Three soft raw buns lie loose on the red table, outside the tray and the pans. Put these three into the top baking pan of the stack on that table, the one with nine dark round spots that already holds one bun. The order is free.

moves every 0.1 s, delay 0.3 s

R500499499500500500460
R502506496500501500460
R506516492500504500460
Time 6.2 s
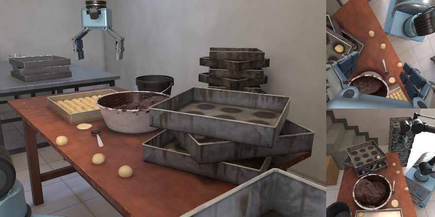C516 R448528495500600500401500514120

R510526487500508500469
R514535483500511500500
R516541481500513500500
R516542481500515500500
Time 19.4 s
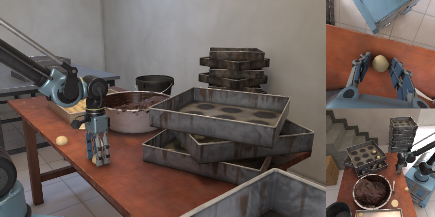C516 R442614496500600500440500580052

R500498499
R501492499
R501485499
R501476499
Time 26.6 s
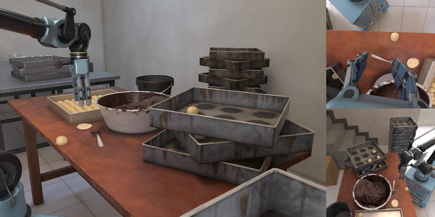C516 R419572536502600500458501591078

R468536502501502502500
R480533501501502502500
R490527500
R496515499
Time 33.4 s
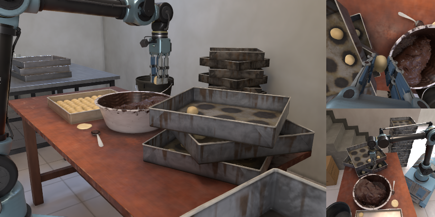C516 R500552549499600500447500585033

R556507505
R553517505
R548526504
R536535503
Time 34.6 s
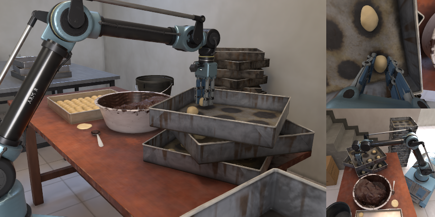C516 R545577553500600500447500585033

hold
hold
hold
R500498499501500500529
hold
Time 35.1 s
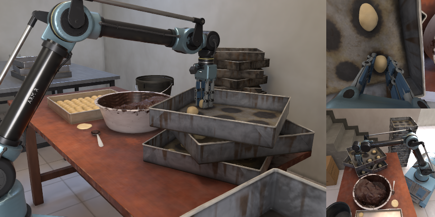C516 R545579553500600500448500585033

hold
hold
hold
hold
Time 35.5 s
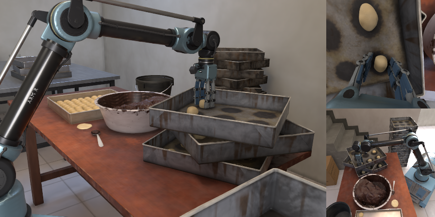C516 R545578553500600500448500585062

R500492499
R500480499
R498465497
R495453495
R490449492
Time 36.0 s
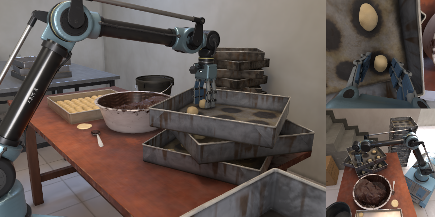C516 R545577553500600500448500585062

R485451490
R483457488
R485467489
R490480492
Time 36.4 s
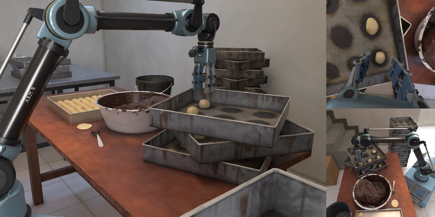C516 R543560552500600500447500585062

R496491496
hold
R500499499
hold
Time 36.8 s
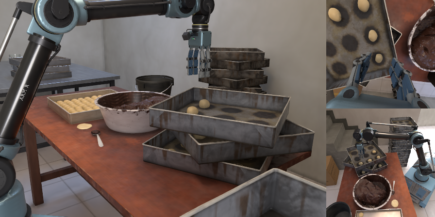C516 R536545548500600500447500585062

hold
hold
hold
hold
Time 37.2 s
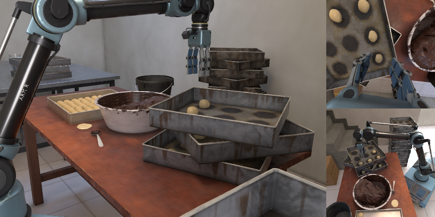C516 R536545548500600500448500585062

hold
hold
hold
hold
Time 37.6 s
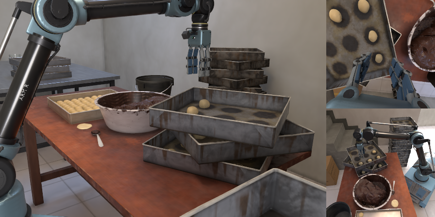C516 R536545548500600500448500585062

done
